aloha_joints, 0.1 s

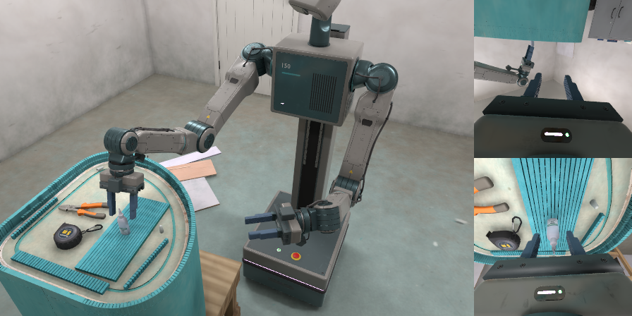R joints 64 7 56 10 -100 -15, 840 -306 981, 34 8 -94, -22 98 0, 54. L joints 30 -3 89 -113 60 124, 742 50 991, 58 -81 -1, 81 58 3, 46. Torso joints 679. Camera 1353 326 1700, -72 -37 -58, -45 89 -1
[0.527, -0.048, 1.561, -1.965, 1.042, 2.156, 0.42, 1.116, 0.130, 0.973, 0.172, -1.748, -0.267, 0.49, 0.679]

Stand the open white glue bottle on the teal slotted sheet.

[0.527, -0.048, 1.562, -1.966, 1.042, 2.157, 0.42, 1.079, 0.153, 1.156, 0.197, -1.857, -0.251, 0.49, 0.679]
